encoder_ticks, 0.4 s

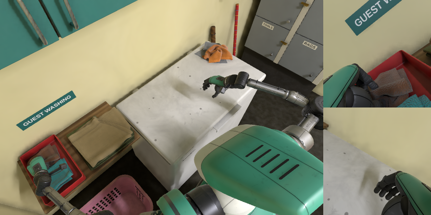R joints 53 87 -46 121 72 -50 34, 495 -303 1001, 11 14 -98, 99 12 12, 49, tips 15 15 124, 21 79 125, 4 79 125, -13 80 122, -28 82 110. L joints 53 55 -36 39 102 -24 -41, 654 622 885, 45 4 -89, -88 -17 -45, 2, tips 15 -34 126, 16 -59 126, 6 -44 73, -10 -41 65, -22 -40 58. Torso joints 259. Base. Camera 5 263 1906, 50 -26 -83, -52 -85 -4
2656,3038,1523,3424,2872,1481,2436,49,15,15,124,21,79,125,4,79,125,-13,80,122,-28,82,110,2656,2671,1635,2489,3209,1773,1576,2,15,-34,126,16,-59,126,6,-44,73,-10,-41,65,-22,-40,58,259,0,0,2048

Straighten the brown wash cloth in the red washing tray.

2656,3038,1523,3424,2872,1481,2436,49,15,15,124,21,79,125,4,79,125,-13,80,122,-28,81,109,2671,2662,1637,2470,3207,1766,1565,1,15,-35,125,16,-58,126,6,-44,74,-10,-40,66,-22,-40,59,259,0,0,2048
